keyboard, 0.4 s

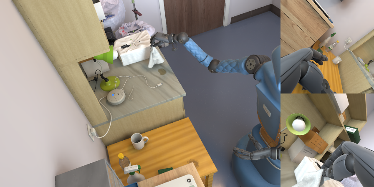R -96 970 1296, -63 73 27, -67 -69 28, 0, tips 16 40 124, 24 52 125, 6 52 125, -13 48 121. L 343 1209 621, -57 13 81, 81 -12 58, 96, tips 17 13 122, 29 -106 124, 6 -107 125, -18 -107 121. Camera 1914, -14 74 66, 98 19 0

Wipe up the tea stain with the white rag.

R> d20 f56 s36 k1 q1 l3
